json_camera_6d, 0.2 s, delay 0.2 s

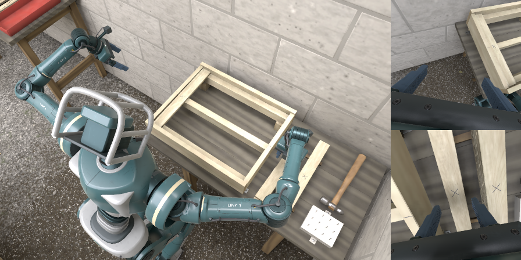R 378 124 1266, 5 50 87, 78 52 -34, 62. L -329 -315 1350, 57 20 80, 39 79 -48, 110. Base. Camera 1287, -5 -51 -86
{"right": {"position": [0.378, 0.124, 1.266], "rotation": [0.621, -0.692, 0.367, 0.782, 0.521, -0.341], "gripper": 0.062}, "left": {"position": [-0.329, -0.315, 1.350], "rotation": [0.723, -0.585, -0.368, 0.394, 0.786, -0.477], "gripper": 0.110}, "base": [0.000, 0.000, 0.000]}

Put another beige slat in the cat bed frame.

{"right": {"position": [0.378, 0.131, 1.279], "rotation": [0.621, -0.694, 0.365, 0.782, 0.520, -0.343], "gripper": 0.062}, "left": {"position": [-0.328, -0.315, 1.350], "rotation": [0.723, -0.585, -0.367, 0.394, 0.786, -0.477], "gripper": 0.110}, "base": [0.000, 0.000, 0.000]}
